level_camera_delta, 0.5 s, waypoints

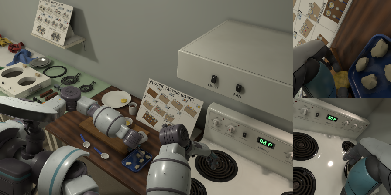R 200 921 784, 0 100 -1, 97 0 25, 119, tips 21 -14 152, 30 130 154, 6 130 155. L -83 1226 1214, -40 85 34, -64 0 -77, 25, tips 24 -27 133, 25 -89 135, 9 -55 82. Camera 1248, 0 58 81, 100 1 0

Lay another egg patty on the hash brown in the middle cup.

R500500500t500500500 L501469500500500500485t500498500i500503500m500500500
